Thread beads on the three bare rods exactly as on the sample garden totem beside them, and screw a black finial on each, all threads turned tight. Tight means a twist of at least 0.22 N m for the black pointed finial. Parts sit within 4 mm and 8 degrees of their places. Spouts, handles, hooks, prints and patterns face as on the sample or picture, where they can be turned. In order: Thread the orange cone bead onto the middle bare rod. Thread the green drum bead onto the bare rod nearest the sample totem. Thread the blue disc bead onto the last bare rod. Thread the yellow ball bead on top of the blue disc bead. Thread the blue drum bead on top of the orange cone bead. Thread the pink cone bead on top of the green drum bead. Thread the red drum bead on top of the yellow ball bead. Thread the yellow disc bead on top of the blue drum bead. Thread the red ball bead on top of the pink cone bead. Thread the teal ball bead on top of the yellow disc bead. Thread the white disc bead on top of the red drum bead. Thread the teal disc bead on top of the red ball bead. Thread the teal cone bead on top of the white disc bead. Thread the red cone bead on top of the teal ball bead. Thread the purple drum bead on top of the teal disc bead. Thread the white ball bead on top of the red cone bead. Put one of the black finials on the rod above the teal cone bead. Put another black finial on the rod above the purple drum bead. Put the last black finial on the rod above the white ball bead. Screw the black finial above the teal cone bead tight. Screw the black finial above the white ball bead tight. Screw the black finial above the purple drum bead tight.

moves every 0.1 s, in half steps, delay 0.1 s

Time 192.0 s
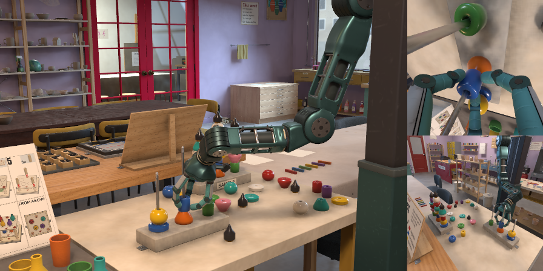C512 R485614579465592515509519402033t500473652i517510650m475514653e571556566

R544488484499500498500t500498500i503502500m499501499
R571482483498500497500i503502500m498501499
R590486500498498492500t500492500i510506502m493504500
R594494532497494490500t500487500i516509502m489506500
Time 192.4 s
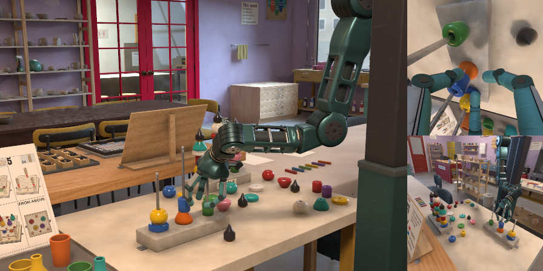C512 R497611576466593514509518402039t500470652i520511650m474515652e579558567

R586502562495492491500t500483500i520511502m485508500
R573508583497492490500t500482500i520511501m484509500
R556512595497490490500t500486500i516509501m487508500
R542516602497490490500t500491500
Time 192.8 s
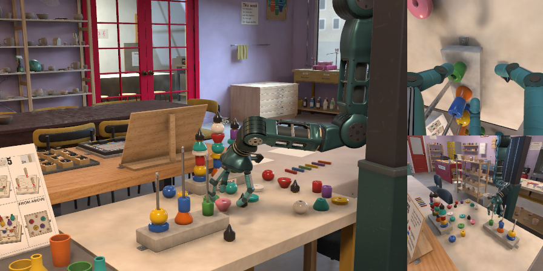C512 R514612590473596509516514402080t500450653i541524652m458524653e597560571

R527516607498492492500i505503500
R510516610500492491500
R496520610500494491500
R487526611500496491500
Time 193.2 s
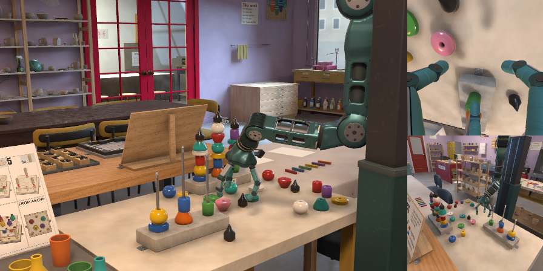C512 R519615612478598505524511403094t500444653i548528653m452528653e599560571

R486528593500498491500
R490530563500500491500
R495524535
R499512514
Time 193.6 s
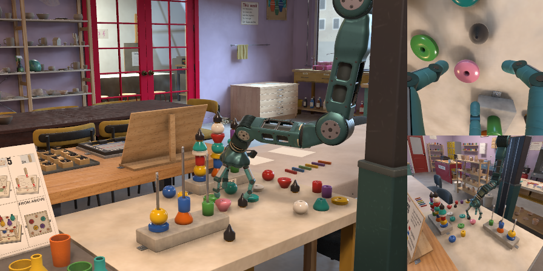C512 R517622630485599503526507404094t500444652i548528653m452528653e588559577

hold
R499498498500500500500
hold
hold
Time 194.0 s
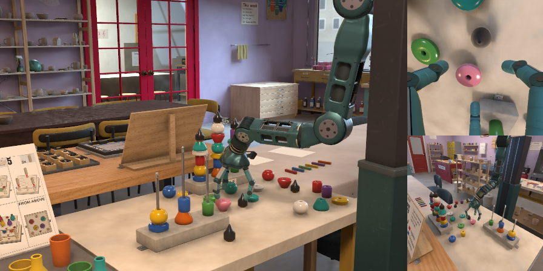C512 R517622630485599504525508404094t500444652i548528653m452528653e587559578

hold
R500522500t500503500i498499500m502499500
R500542500t500508500i493496500m507496500
R500544500t500512500i490494500m510494500
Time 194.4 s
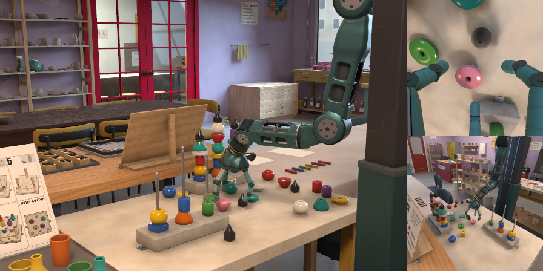C512 R517625630485599504526507404093t500446653i547527653m453527653e586559578

R501534502t500512500i490494500m510494500
R501524502t500512500i490494500m510494500
R500512500t500511500i490494500m511494500
R500504500t500503499i496498499m504498499
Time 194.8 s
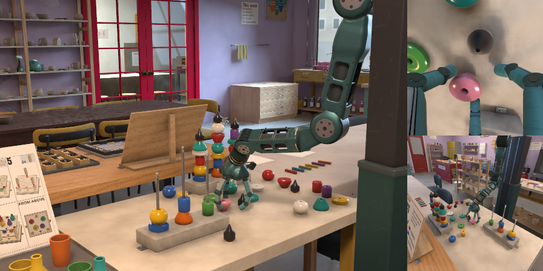C512 R517632631485599504525507404065t500461653i536521653m464521653e585559579

Rt500504498i494496498m507496498
R500498500t500507497i492495497m510494496
R500490500
R497472495500498500500t500510498i493496498m511494497
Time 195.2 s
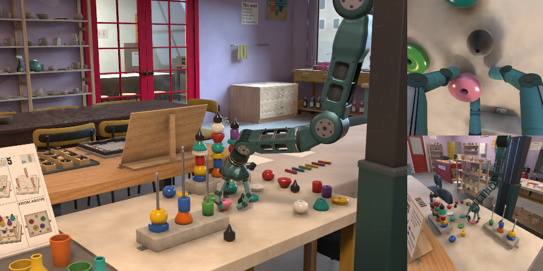C512 R517632631485599504525507404054t500463652i527516650m467519652e585559579

R495454491
R491430484
R487412477500498500500m511493497
R481404471
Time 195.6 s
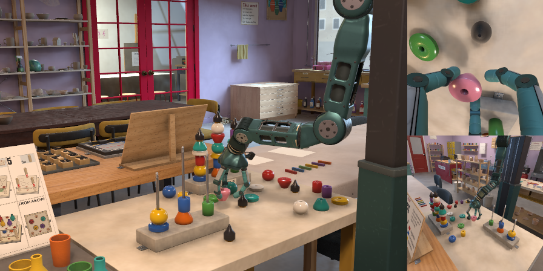C512 R515620628485599504526508404050t500464652i522513649m467519652e586559578

R481402467
R479404464
R479406459
R480408456499502498500
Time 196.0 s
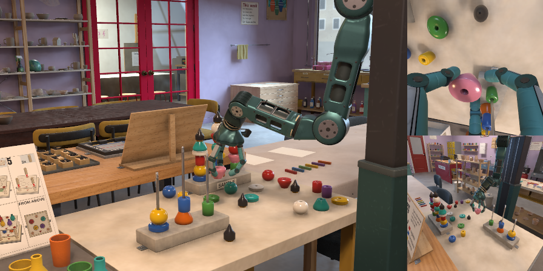C512 R511599621485599504527508404050t500464652i522513649m467519652e585559577

R479408452
R476412447
R477418439
R481432430
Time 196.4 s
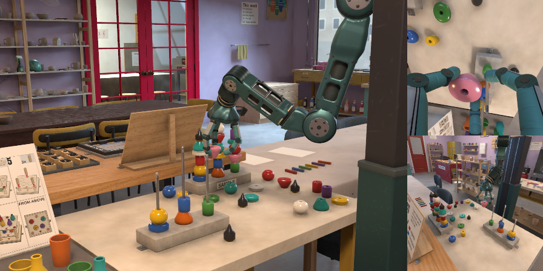C512 R507580610485599504526508404050t500464652i522513649m467519652e577557577

R484448424
R488476435
R492498454500502500500
R496506477
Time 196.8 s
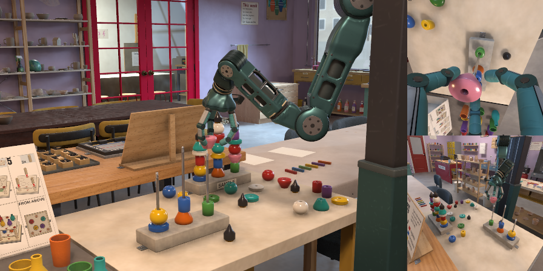C512 R504572595485599504526508404050t500464652i522513649m467519652e570555573

hold
hold
hold
R500508500
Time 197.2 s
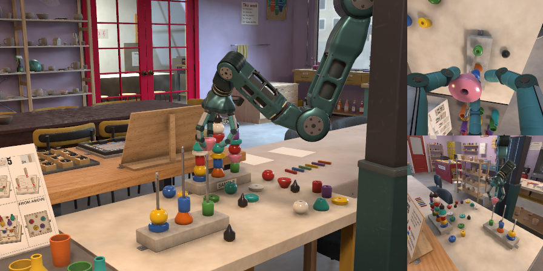C512 R504572593485599504525508404050t500464652i522513649m467519652e570555572

R500516500
R500522500
R500524500
R500532500500500504500
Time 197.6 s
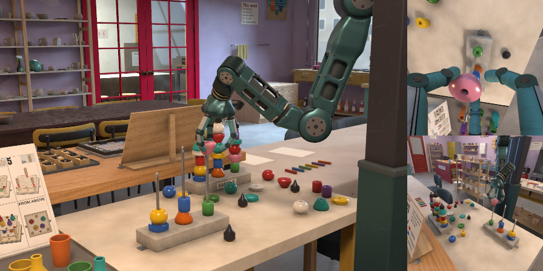C512 R504576593485599504525508404050t500464652i522513649m467519652e572556572

R500546500502498508500
R503564501502500512500
R504576500504500516500
R504584500505500518500
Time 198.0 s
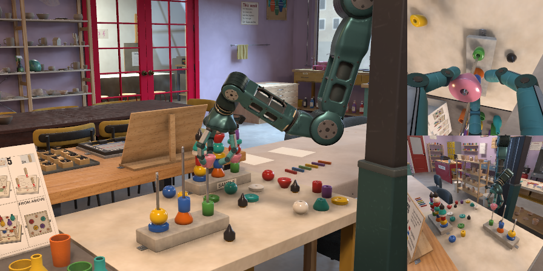C512 R503587594479598505525511404049t500464652i522513649m467519652e579558572

R502584499505500518500
R500582500502500512500
R500576500501500506500
R500560500
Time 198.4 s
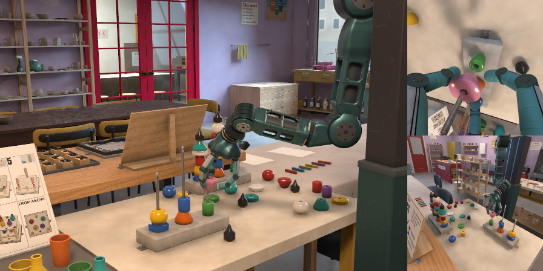C512 R504605593469595508524516404049t500464652i522513649m467519652e591560572

R500542500
R500522500
hold
hold
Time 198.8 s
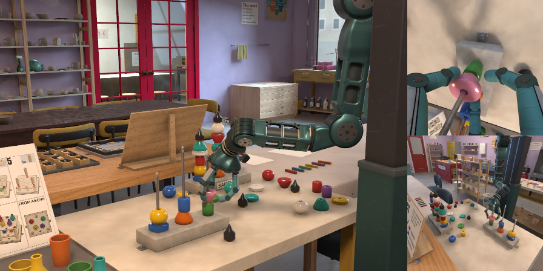C512 R504613593469595508524516404049t500464652i522513649m467519652e592560572

hold
R502500499t500504499m506496499
R504498500t500499500m501500500
R513492499500504500500i501501500m499500500
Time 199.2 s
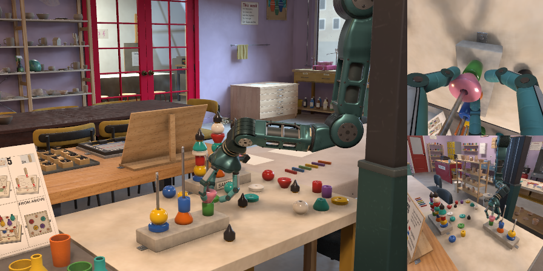C512 R504613593469595508524516404050t500464652i522513649m467519652e592560571

R527482499499512498500t500499500i502501500m499501500
R546472504498520497500t500498500i503502500m499501500
R563468513499528494500t500497500i503502500m498501499
R574472529498534492500t500497500i503502500m497502499
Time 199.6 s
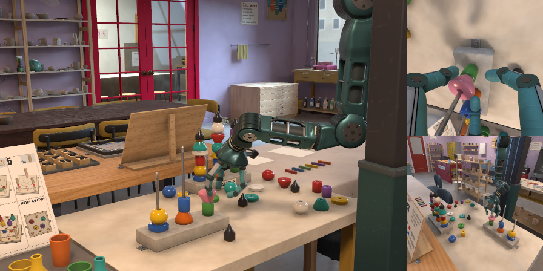C512 R511609594471595511513515402055t500462652i524514649m465520652e595560571

R577480541496536493500t500498500i508504502m498501500
R577488555496536493500t500498500i509505502m500500501
R578494564496536493500i508505503
R576500569496536493500i505503502
